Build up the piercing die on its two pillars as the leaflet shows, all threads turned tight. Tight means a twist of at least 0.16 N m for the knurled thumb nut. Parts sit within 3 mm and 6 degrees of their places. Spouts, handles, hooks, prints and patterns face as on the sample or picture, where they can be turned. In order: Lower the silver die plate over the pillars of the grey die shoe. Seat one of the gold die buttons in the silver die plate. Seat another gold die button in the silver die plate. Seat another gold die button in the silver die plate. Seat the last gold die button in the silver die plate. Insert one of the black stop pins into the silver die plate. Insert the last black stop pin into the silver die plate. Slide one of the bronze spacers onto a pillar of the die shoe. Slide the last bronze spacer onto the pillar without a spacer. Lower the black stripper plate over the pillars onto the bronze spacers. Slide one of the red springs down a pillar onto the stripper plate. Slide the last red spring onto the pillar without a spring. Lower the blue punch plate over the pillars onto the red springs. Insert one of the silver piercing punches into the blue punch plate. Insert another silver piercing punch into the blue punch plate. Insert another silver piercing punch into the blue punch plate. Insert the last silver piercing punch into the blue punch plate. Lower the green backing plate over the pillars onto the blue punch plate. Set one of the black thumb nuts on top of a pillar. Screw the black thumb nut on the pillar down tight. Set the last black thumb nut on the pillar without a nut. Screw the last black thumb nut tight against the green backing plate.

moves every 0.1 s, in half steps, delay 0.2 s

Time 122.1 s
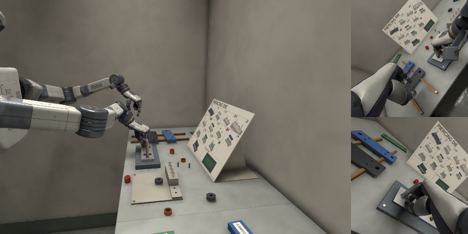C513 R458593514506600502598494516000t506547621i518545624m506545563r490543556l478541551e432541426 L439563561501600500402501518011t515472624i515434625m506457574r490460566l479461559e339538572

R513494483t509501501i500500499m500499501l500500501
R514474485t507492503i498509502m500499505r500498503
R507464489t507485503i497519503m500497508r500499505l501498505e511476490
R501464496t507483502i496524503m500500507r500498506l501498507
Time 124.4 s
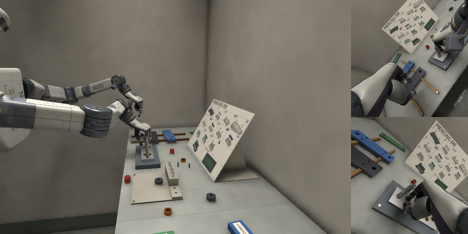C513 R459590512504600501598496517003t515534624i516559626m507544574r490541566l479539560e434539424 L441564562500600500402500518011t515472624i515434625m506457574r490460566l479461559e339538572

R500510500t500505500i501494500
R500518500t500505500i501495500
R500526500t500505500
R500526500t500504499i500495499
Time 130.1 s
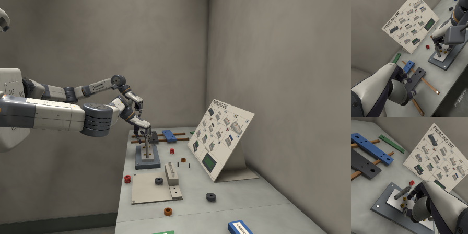C513 R459587512505600501598495517013t515527624i515567625m506544574r490540566l479539559e435538423 L441564562500600500402500518011t515472624i515434625m506457574r490460566l479461559e339538572

R563490448495500497500i500497500m500500501r499500500
R578496435493498498500t500501500i500498500m500499500
R586500428493498498500t501505499i501495499m500500498r500500498l500501498
R587502426493500498500t501500500i500499500m500501500r500500501l500501500e524490438
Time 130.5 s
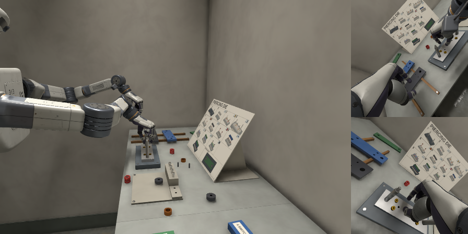C513 R469585503506600498598495517009t515529624i515564625m506543574r490540566l479539559e438537416 L441564562500600500402500518011t515472624i515434625m506457574r490460566l479461559e339538572

R586502428495500497500t500504499i500497499m500500499r500500499l500500499e521488443
R587500426495500497500t500498501i499502501m500500501r500500501l500500501
R586500428495498497500t500503499i500497499m500500499r500500499l501500500
R584500429493498498500t500497501i500503501m500500501r500500501l500500501
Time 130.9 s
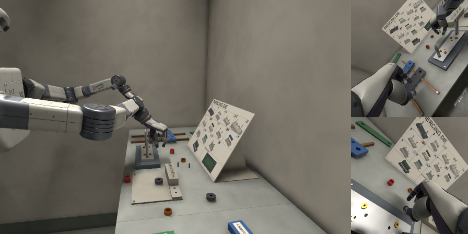C513 R485585489507600494598494518006t515532623i516561625m506543573r490540565l478539558e442536405 L441564562500600500402500518011t515472624i515434625m506457574r490460566l479461559e339538572

R576502437493498498500t500499501
R561504449495500497500i499503501
R540512466
R518520484
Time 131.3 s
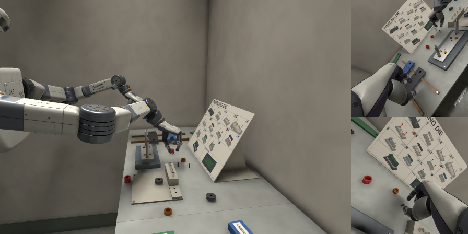C513 R501586476508599490598494519009t515530624i515564626m506543574r490540566l478539559e444535398 L441564562500600500402500518011t515472624i515434625m506457574r490460566l479461559e339538572

R505518496
hold
hold
R500500500
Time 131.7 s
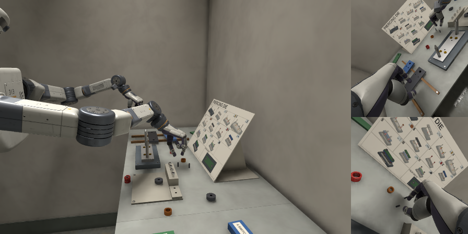C513 R502588475509599490598493519008t515530624i515564626m506543574r490540566l478539559e444537397 L441564563500600500402500518011t515472624i515434625m506457574r490460566l479461559e339538572

hold
R500508500491500499500e499494517
R499522504477502495500e493492542
R497534509464502493500
R497540511460502492500
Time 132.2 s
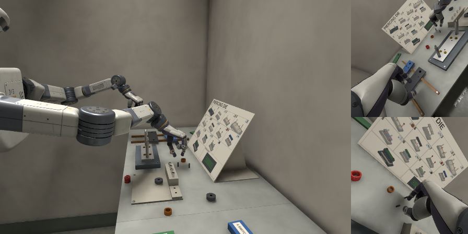C513 R503590475510598485598493519008t515530624i515564626m506543574r490540566l478539559e444536399 L441564562500600500402500518011t515472624i515434625m506457574r490460566l479461559e339538572

R499538509467502494500
R499532503
R500524500t500503499i500497499l501500500
R499516498t500508498i501493498m500500498r500501498l501500498
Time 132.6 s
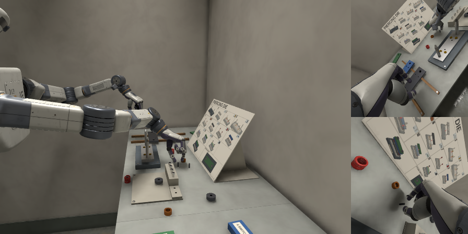C513 R502597476513593464598494519008t515530624i515564626m506543574r490540566l478539559e440538412 L441564563500600500402500518011t515472624i515434625m506457574r490460566l479461559e339538572

R500510500t500502500i500498500m499500500r500501500l501500500
Rt500504499i500496499m500500499r500500499l500500499
Rt501503499i501496499m500500497r500500497l500500497
Rt500497501i500502501m500500501r500500501l500500501
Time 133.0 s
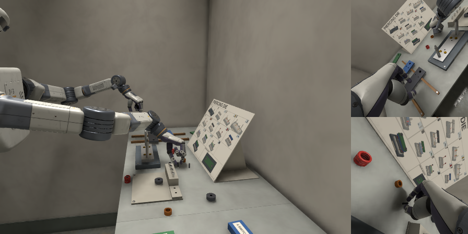C513 R502599475513593464598494519002t515535624i516560625m506543573r490541565l479539559e439539412 L441564562500600500402500518011t515472624i515434625m506457574r490460566l479461559e339538572

Rt500500501i500501500m500500501r500500501l500500501
Ri500500501m500500503r500500503l500500503
Rt500504500i500497500r500500501
Rt500504501
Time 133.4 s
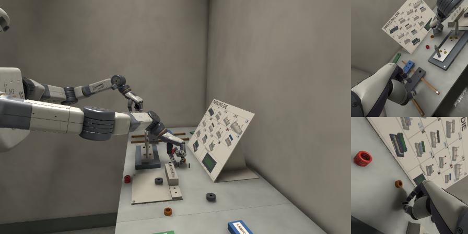C513 R502599476513593465598493519000t515536624i516559625m506543574r490540566l478539559e439539412 L441564562500600500402500518011t515472624i515434625m506457574r490460566l479461559e339538572

Ri500496500
Rt499504500
Rt500503499i500499500
Rt501508497i501495498m500500498r500500498l501500498
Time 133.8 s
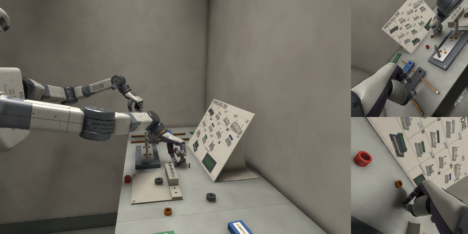C513 R502599476513593465598493519000t515538625i516557626m506543574r490540566l478539560e439539412 L441564562500600500402500518011t515472624i515434625m506457574r490460566l479461559e339538572

Rt501507497m500500497r500500497
Rt500508498i501492498m500500497r500500497l501500497
Ri501492498m500500497r500500497
Rt501507498m500500497r500500497l500500498
